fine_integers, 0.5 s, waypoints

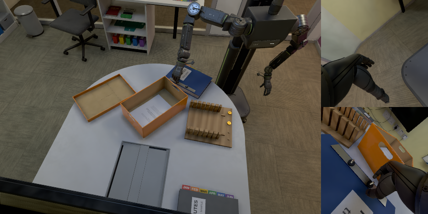R 196 -593 813, 4 -2 -100, 86 -51 4, 21, tips 12 16 105, 13 62 105, 5 37 62, -8 34 55, -18 33 50. L 106 244 502, 0 0 -100, -100 0 0, 81, tips 13 10 103, 18 -89 104, 3 -90 105, -11 -90 102, -24 -88 86. Base. Camera 1180 -835 1914, -57 7 -82, 10 100 1
19565,-59292,81294,26952,15388,339,2051,1242,1641,10474,1286,6240,10509,527,3665,6193,-823,3384,5539,-1754,3285,4986,10568,24443,50210,-22169,22257,-19,8060,1262,1035,10330,1773,-8906,10425,337,-8955,10524,-1054,-9011,10210,-2367,-8788,8574,0,0,0

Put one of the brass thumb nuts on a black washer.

24878,-55377,87742,24966,18781,73,2048,1266,1665,10474,1276,6256,10502,524,3676,6160,-827,3391,5493,-1814,3292,4925,10554,24450,50213,-22182,22270,-25,8060,1261,1035,10330,1774,-8906,10425,337,-8955,10524,-1055,-9011,10210,-2367,-8788,8574,0,-12,6
